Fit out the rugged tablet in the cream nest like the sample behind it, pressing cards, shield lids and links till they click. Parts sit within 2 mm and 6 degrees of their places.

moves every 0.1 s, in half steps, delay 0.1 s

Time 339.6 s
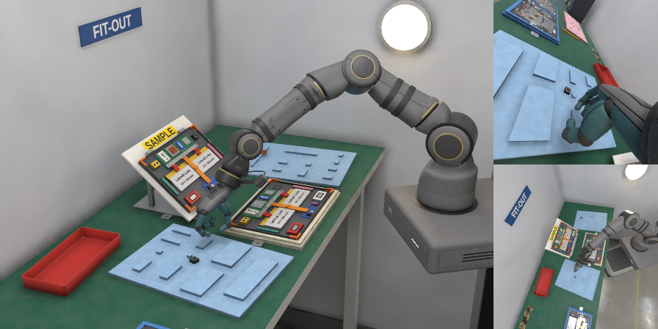C525 R475682554506600493414502449011t515523591i514556592m505536562e562603601

R456522438503462505500
R472526459502476502500
R481522474500484502500
R491514486500492502500
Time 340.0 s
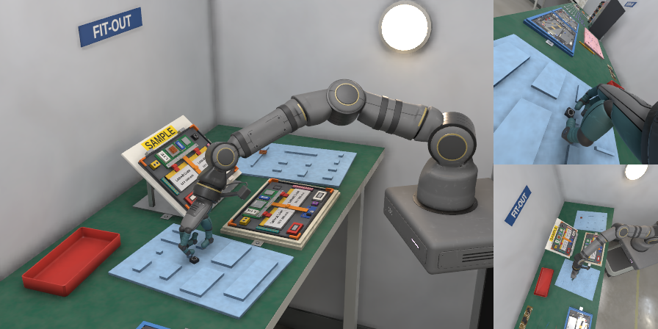C525 R467686543506600496428502431011t515523591i514556592m505536562e552618594

R493508493500496502500
hold
R498502498
R500500500
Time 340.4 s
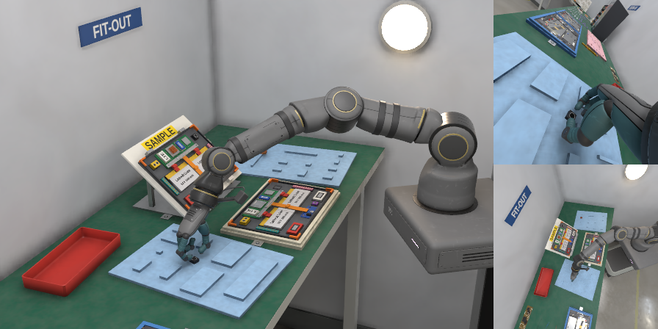C525 R466687541506600496430501429011t515523591i514556592m505536562e551622592

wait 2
R498500500
R496504497500498498500
R495508495501498496500
R495510495501498496500
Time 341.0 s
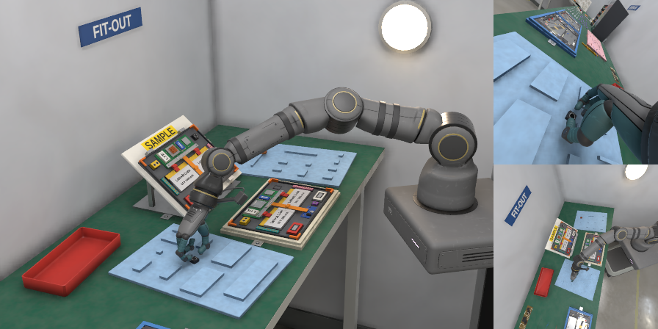C525 R466688541506600496430502429011t515523591i514556592m505536562e550624590

R496510497
R500510500
R500506500
hold
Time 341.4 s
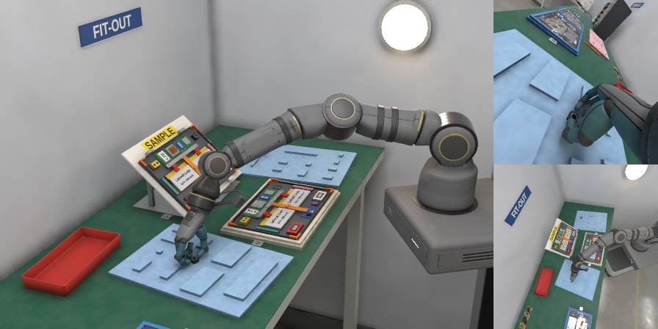C525 R465690540508600496430503428011t515523591i514556592m505536562e550625589

Ri500499500
hold
hold
Rt500504500i500496500
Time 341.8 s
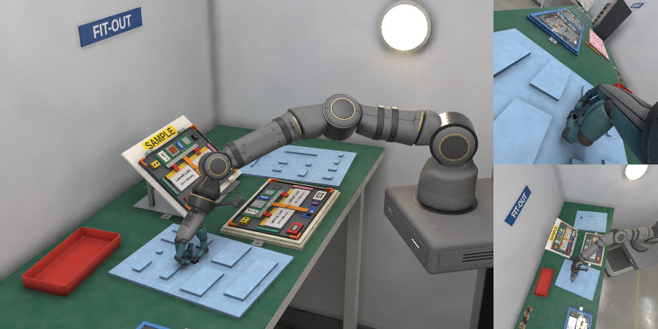C525 R465690540507600496430502428010t515523591i515556592m505536562e550626589

Rt500505500i501495500
Ri501495500
Ri501495500
Rt500499499i500498499
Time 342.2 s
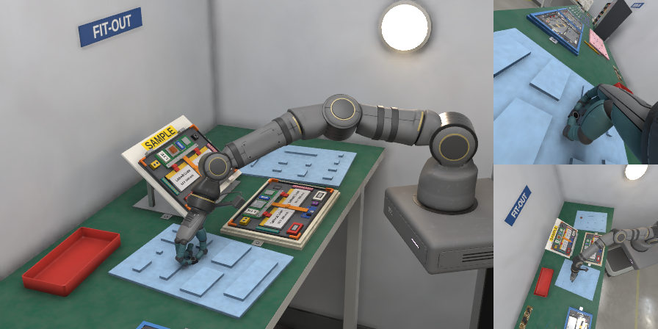C525 R465690540507600496430503428005t515527591i515552592m505536562e550626589

Rt500501498i500496497m500500498
R500498502t500503498m500500497
R500488502t501505498i501495498
R503476505m500500497
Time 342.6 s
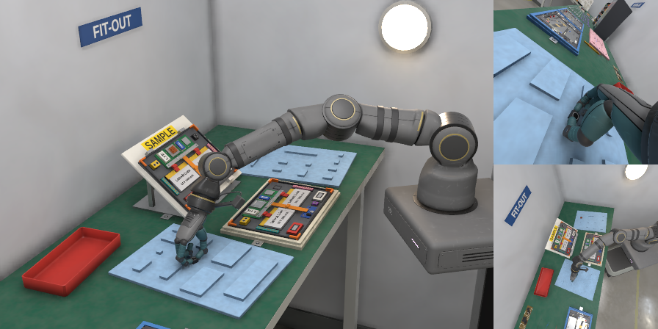C525 R465690540508600497430503428005t515526590i515551591m505536560e550626589

R511464517500498500500m500500497
R521460535500496500500t500505498
R537460567500492500500m500500497e529454575
R553466592498490500500
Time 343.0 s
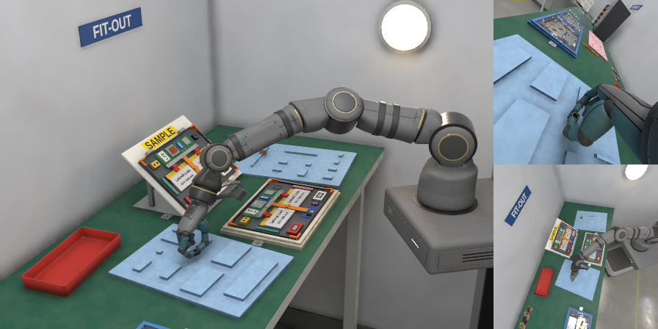C525 R467685543507600497431503427005t515526590i515550592m505536557e551621592

R565476613498488500500
R573488623500486500500m500500498
R576498628500484500500
R576500630500484500500
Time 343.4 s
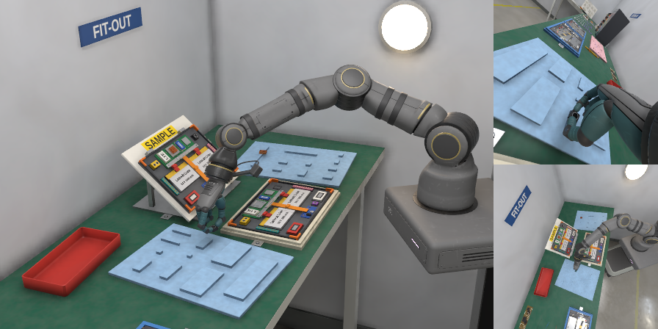C525 R477680561507600497436502423005t515526590i515550592m505536555e560613610

R574500629498486500500m500501499
R574500627498486500500
R574500627498486500500
R574500627500484500500e575510564
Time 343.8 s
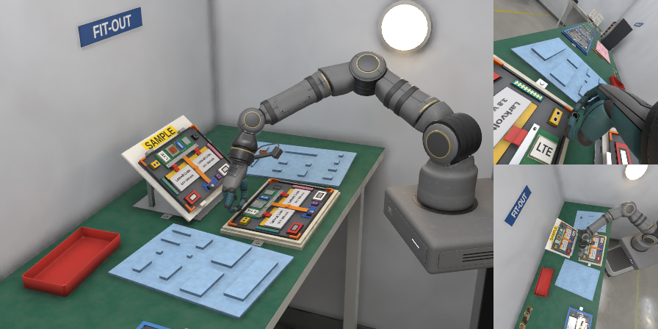C525 R493681587506600497444501417005t515526590i515550592m505537553e576610629

R574500629500484500500
R572500627500486500500
R568500616498488498500
R559504602498488498500
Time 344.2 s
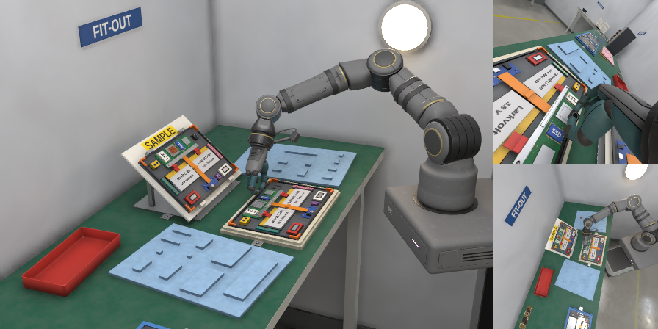C525 R504680607506600497451500413005t515526590i515550592m505537553e586612636

R549514581500490498500
R536522563500492500500
R524524542
R513520525
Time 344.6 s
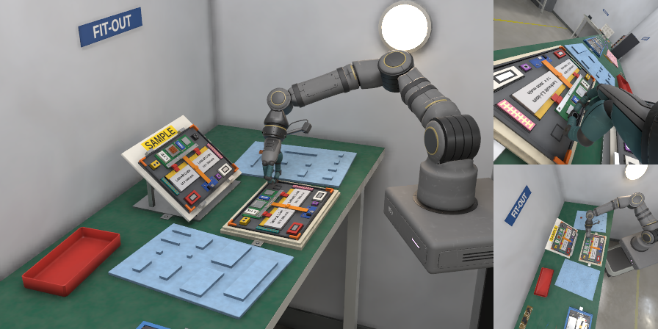C525 R514683624506600497457500410005t515526590i515550592m505537553e594615641

R505514513
R503508507
hold
R500502502
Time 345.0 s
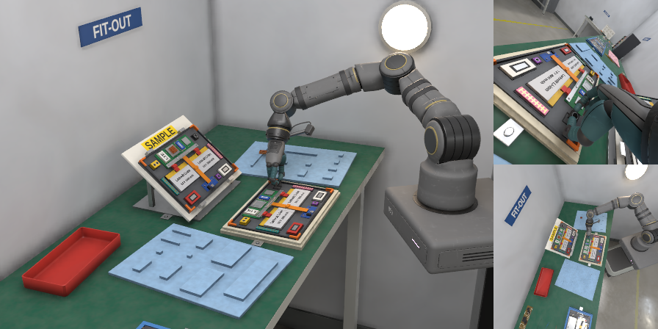C525 R516685626506600497457500410005t515526590i515551592m505537553e595616642

hold
R500500500
R500500500500498500500
hold
hold
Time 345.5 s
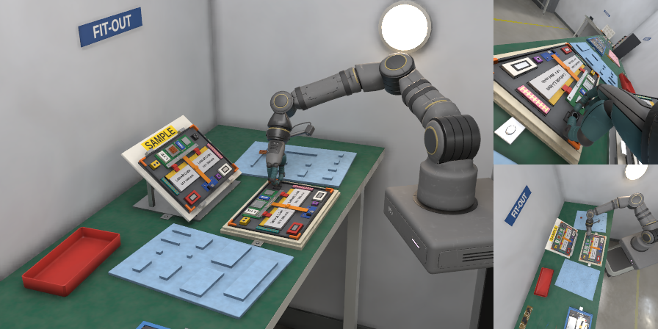C525 R516686627506600497458500409005t515526590i515551592m505537553e595616642

hold
R498502498500498500500
R498508498500496500500
R498512498
R500514500
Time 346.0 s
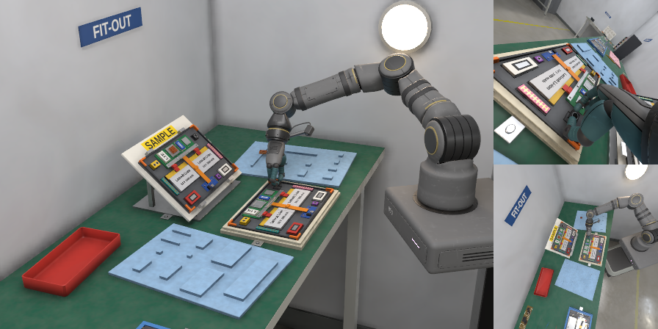C525 R516686626506600497459500409005t515526590i515551592m505537553e594617642

R500512500
R500510500
hold
hold
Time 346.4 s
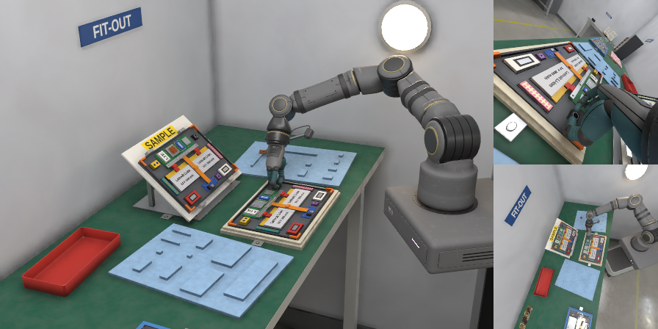C525 R516688626506600497460500408005t515526590i515551592m505537553e594618642

Rt501505499
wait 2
R498500500t501503499i500496498
Rt500501500i500499500
R498498500t500499500i500501500
R500496500t499498500i500502500
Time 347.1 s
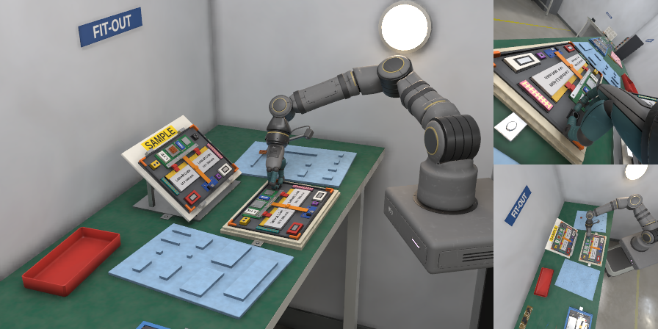C525 R516689626506600497460500408005t515526590i515551592m505537553e594618642

R500492500t500497500i500502500
R500488498i500502500
R498488498t500499500i500503500m500500502
R500488500m500500505
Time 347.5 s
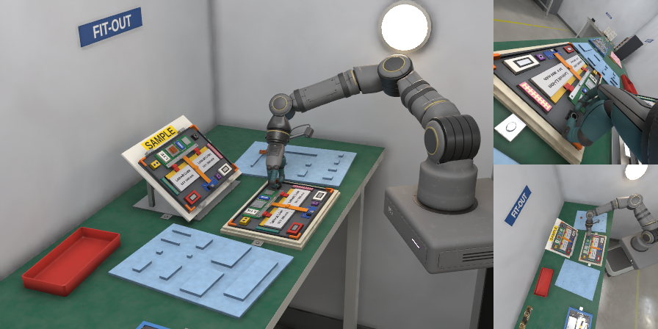C525 R516687626506600497460500408009t515523590i515554592m505537553e594617642

R498480510500506500500
R497470526500516500500m500500505
R492472549500530500500m500500505
R490484569500544500500m500499504
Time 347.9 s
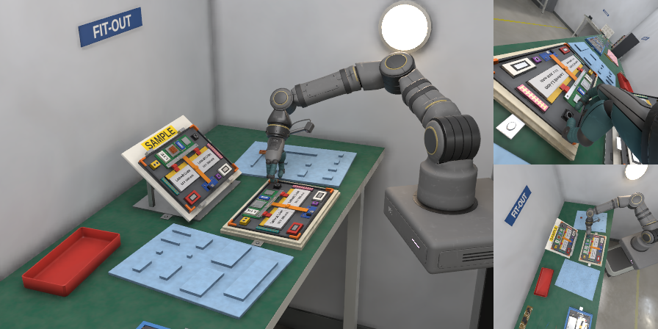C525 R515683629506600497454500411010t515523590i515556592m505537559e595616642

R486494587500556500500
R486498597500564500500e523502507
R483498601502566500500
R485500603502566500500
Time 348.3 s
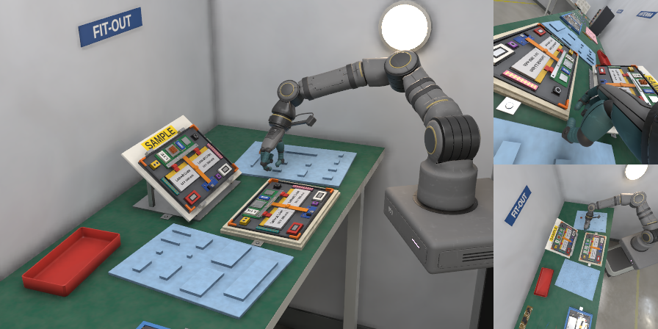C525 R513682645505600495427500432010t515523590i515556592m505536562e598614642

R485500601502566500500
R485500603502566500500
R483498601502566502500
R483498601502566502500
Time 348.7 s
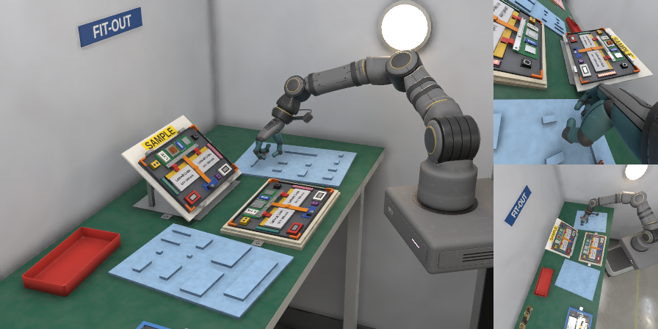C525 R510682663502600494406500467010t515523590i515556592m505536562e600614642

R485498593502562500500
R487500585502554500500
R488506567502544500500
R492514551502534500500
